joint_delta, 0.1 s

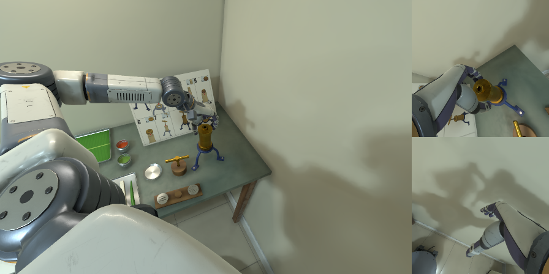R joints 10 138 50 138 -55 85 -84, 290 -200 516, 0 0 -100, 87 -50 0, 96, tips 15 -12 123, 21 106 124, 4 106 125, -13 107 122, -28 104 102. L joints 100 83 -116 113 77 -39 13, 495 364 193, -1 0 -100, -92 39 1, 62, tips 15 -8 124, 23 -85 125, 6 -85 125, -10 -40 66, -21 -39 59. Torso joints 773. Base. Head 39 47. Camera 112 50 684, 53 42 -74, 62 -78 0

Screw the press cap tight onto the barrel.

R499500500500499500500500t500500500 L482490516553294421842499t500500500i500501500m500501500r500500500l500500500 B500500500
